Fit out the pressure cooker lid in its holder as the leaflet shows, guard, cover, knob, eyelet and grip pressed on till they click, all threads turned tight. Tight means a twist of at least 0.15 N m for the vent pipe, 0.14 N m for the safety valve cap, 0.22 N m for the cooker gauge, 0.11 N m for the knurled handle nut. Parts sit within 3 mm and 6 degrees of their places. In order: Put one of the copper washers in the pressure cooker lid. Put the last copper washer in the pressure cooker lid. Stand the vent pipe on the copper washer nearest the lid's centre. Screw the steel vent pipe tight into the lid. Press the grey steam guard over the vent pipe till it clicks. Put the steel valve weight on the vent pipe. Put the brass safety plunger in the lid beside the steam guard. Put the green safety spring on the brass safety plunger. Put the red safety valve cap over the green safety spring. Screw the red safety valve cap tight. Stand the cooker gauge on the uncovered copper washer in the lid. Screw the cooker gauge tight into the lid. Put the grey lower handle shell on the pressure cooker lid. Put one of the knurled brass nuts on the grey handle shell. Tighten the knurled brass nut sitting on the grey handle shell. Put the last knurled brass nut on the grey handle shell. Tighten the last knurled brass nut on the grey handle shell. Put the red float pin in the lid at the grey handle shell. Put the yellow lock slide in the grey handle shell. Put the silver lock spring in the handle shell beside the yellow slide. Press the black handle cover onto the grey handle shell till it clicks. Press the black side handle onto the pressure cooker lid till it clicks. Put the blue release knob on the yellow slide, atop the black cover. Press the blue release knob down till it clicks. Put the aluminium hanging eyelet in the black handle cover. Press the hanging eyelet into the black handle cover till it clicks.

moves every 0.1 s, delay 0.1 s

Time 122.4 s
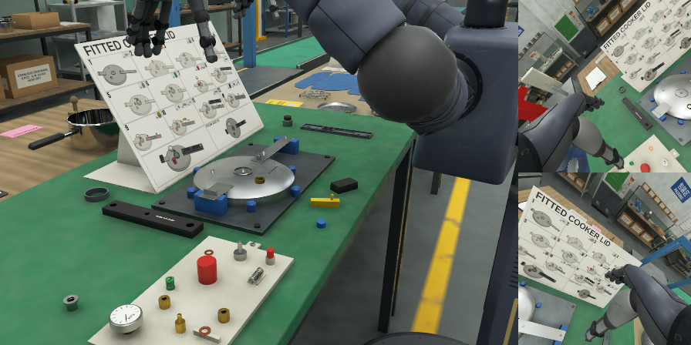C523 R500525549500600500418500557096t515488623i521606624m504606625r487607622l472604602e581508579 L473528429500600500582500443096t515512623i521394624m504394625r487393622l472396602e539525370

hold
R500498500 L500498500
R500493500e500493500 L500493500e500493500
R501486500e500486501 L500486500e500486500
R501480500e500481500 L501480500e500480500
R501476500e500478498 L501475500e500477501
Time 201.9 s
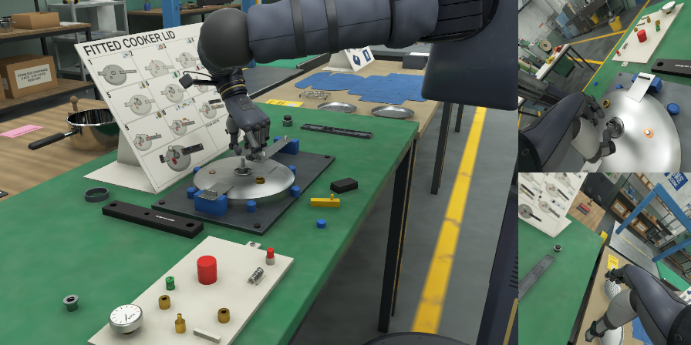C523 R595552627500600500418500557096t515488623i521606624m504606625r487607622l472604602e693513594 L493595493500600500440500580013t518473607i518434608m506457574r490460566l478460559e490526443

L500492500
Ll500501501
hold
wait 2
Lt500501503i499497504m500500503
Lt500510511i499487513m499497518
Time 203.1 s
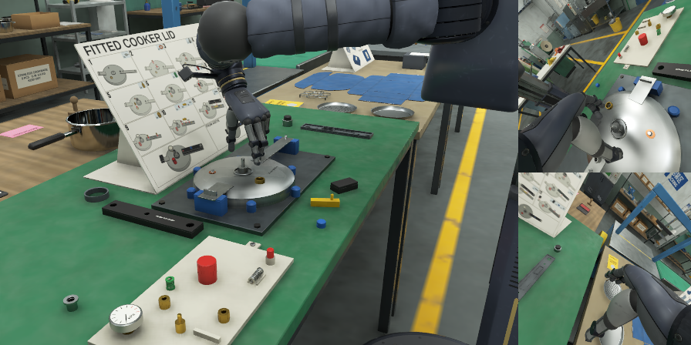C523 R595552627500600500418500557096t515488623i521606624m504606625r487607622l472604602e693514594 L493592493500600500440500580085t517506624i521398625m505413625r490460566l479461560e490523442

hold
hold
Lm500499500
hold
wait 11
L496492498500495500500
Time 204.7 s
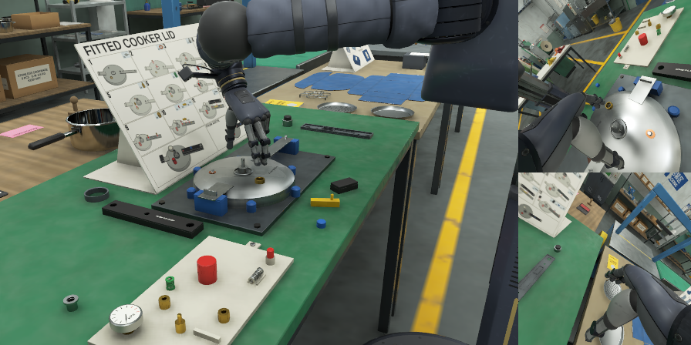C523 R595552627500600500418500557096t515488623i521606624m504606625r487607622l472604602e693514594 L493592493500600500440500580096t515512623i523394624m506394625r490460566l479461560e490523442

L491486497500489500500t500489502i500508502m500504500
L485490495500481500500t500481502i500517502m500512500
L479498494500473500500m500512500
L475503493500470500500t500494500i500510500m500512500
L474504492500469500500t500497500i500502499m500505500e501500486
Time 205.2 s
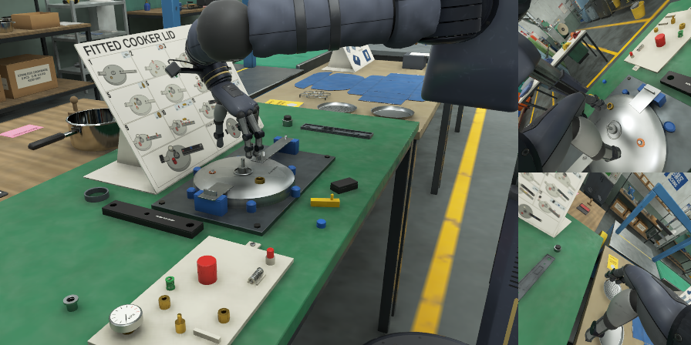C523 R595552627500600500418500557096t515488623i521606624m504606625r487607622l472604602e693514594 L487588491500600500420500560075t515497625i523409626m506404625r490460566l479461560e490522438

L475504492500468500500i500502500m500505500
L475504492500468500500t500495500i500499500m500501500l500500499
L475505492500469500500t500491500i500502500m500503500r500500498l500499498
L475504493501469501500t500499500i500501500m500501500r499500500l500499500
L475504493501469501500t500503500m500502500r500500501l500500501e501501487
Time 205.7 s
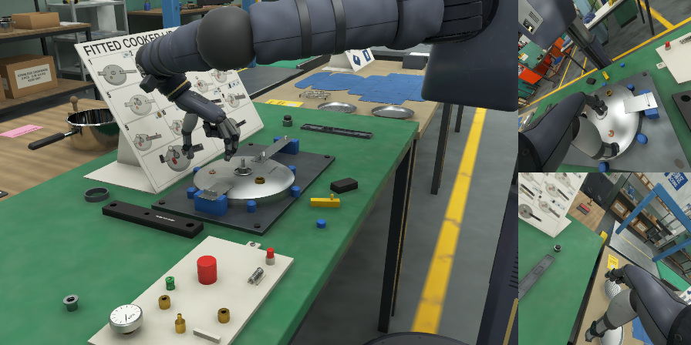C523 R595552627500600500418500557096t515488623i521606624m504606625r487607622l472604602e693514594 L473591487501600499400501503064t515491624i523412626m506411625r490460566l479461559e491524431

L475504492500469500500r500500501e503500486
L475504492500469500500e503502486
L475505492500469501500e503502485
L475504493500469501500
L475504493500468501500
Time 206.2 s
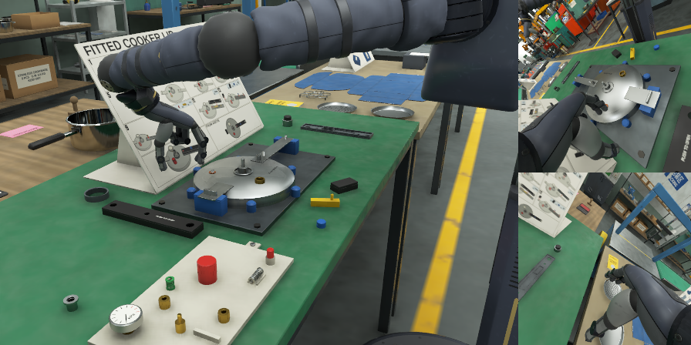C523 R595552627500600500418500557096t515488623i521606624m504606625r487607622l472604602e693514594 L459593483500600500416500446065t515493625i523413626m506413625r490460566l478461560e492526423

L475504492500468501500
L475504492501469500500
L475504493501469500500e504499486
L475505493500469501500e504497486
L475504493500469501500e504497487
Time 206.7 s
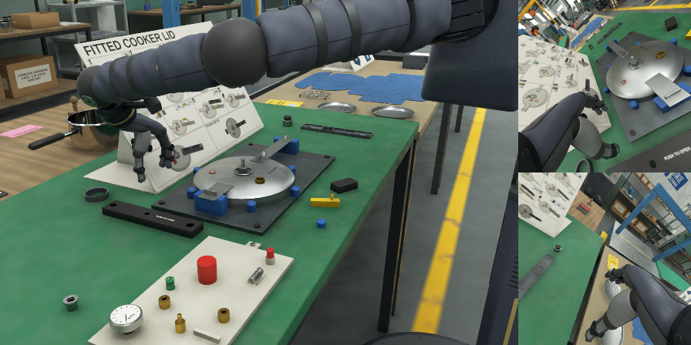C523 R595552627500600500418500557096t515488623i521606624m504606625r487607622l472604602e693514594 L445596478501600500463500407066t515493624i523413626m506413625r490460566l478461560e495527416

L476504493500469501500
L476504495500469501500
L475505497500469500500
L474504503500468500500
L474504509500468501500
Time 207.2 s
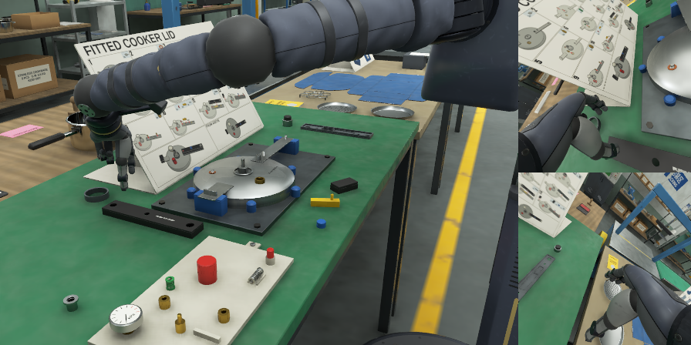C523 R595552627500600500418500557096t515488623i521606624m504606625r487607622l472604602e693514594 L431598475501600500523500403066t515493624i523413626m506413625r490460566l478461560e496526411

L474504514499469501500e493490518
L474504516499470501500
L476504516500474501500
L481505514500478501500
L486506510499484501500
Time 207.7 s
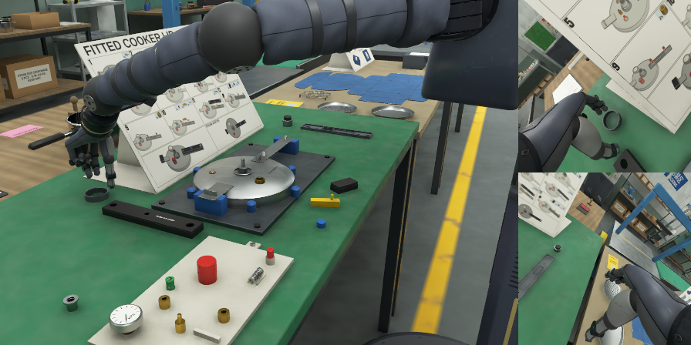C523 R595552627500600500418500557096t515488623i521606624m504606625r487607622l472604602e693513594 L416601481501600500572500431066t515493624i523413626m506413625r490460566l478461560e493522421

L491507506499490501500
L495505503499495500500
L499502501500498500500
hold
hold
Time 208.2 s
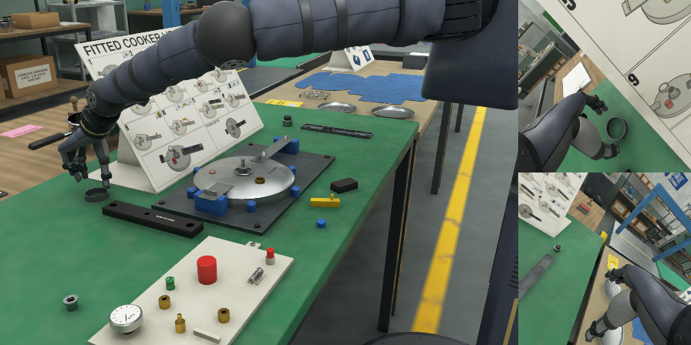C523 R595552627500600500418500557096t515488623i521606624m504606625r487607622l472604602e693513594 L412603484501600500584500445066t515493624i523413626m506413625r490460566l478461560e491523428

L500506501
L500512502
L500515502
L500513501
L500510500
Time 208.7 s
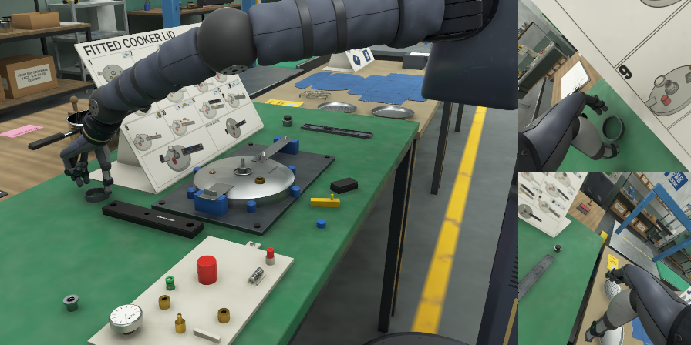C523 R595552627500600500418500557096t515488623i521606624m504606625r487607622l472604602e693513594 L412608485500600500584500445066t515493624i523413626m506413625r490460566l478461560e491526430

L500507500
L500504500
hold
hold
Lt500496500i500503500m500504500
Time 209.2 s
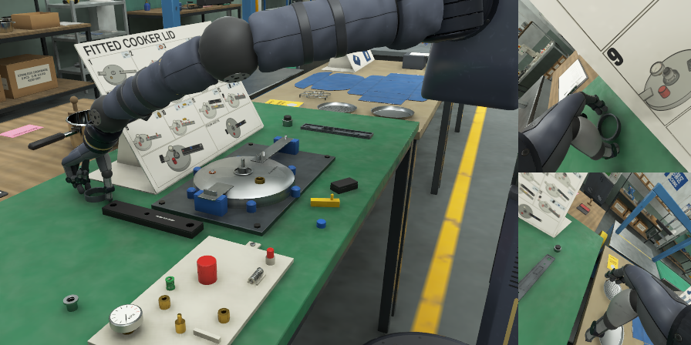C523 R595552627500600500418500557096t515488623i521606624m504606625r487607622l472604602e693513594 L412611485500600500584500445066t515493624i523413626m506413625r490460566l478461560e491528432

Lt500495500i500504500m500505500
Li500504500m500505500
Lt500496500i500504500m500505500
Lt500496500i500505500m500505500
Lt500496500m500505500
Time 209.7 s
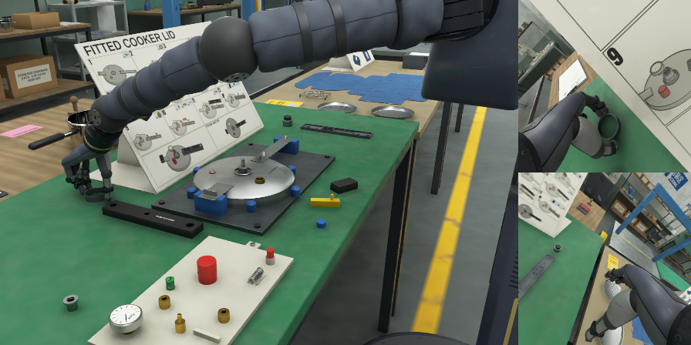C523 R595552627500600500418500557096t515488623i521606624m504606625r487607622l472604602e693513594 L412611485500600500584500445054t515488625i523418626m506419625r490460566l478461560e491528432

Lt500496500i500505500m500505500
Lt500496500i500505500m500505500
Lt500501500i500505500m501500500
Lt500493499i500503499m500503499l501500499
Lt501477496i499509498m500510497r500500497l501500498
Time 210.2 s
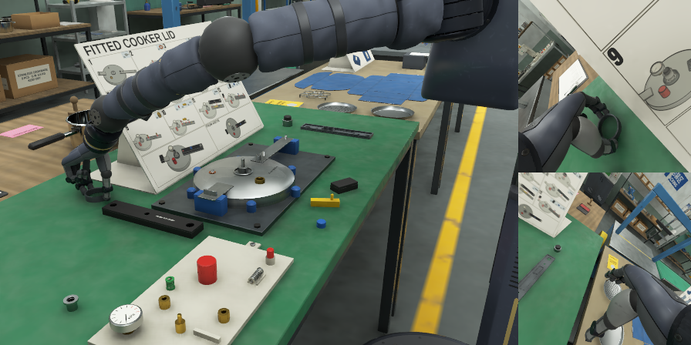C523 R595552627500600500418500557096t515488623i521606624m504606625r487607622l472604602e693513594 L412611485500600500584500445048t515487625i524424626m506423626r490460566l478461560e491528432

Lt503463490i499515497m499516495l501500497
Lt503461488i498518496m499518494r500500497
Lt504461488i498520496m499520494r500500497l501500497
Lt503462488i498521495m500521493r500500497
Lr500500497l500500498
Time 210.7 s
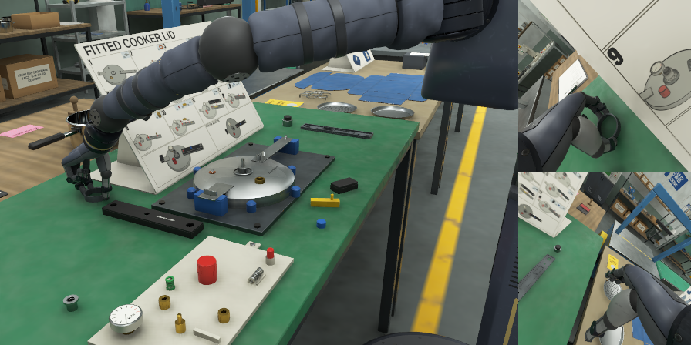C523 R595552627500600500418500557096t515488623i521606624m504606625r487607622l472604602e693513594 L412611485500600500584500445044t515483624i523424625m505424625r490460562l479461556e491528432

Li498520495r500500497l500500498
L501498500
L506490499t504461487r500499497l500499498e499483492
L514481497500501500500e499472482
L530479493500502500500e502472467
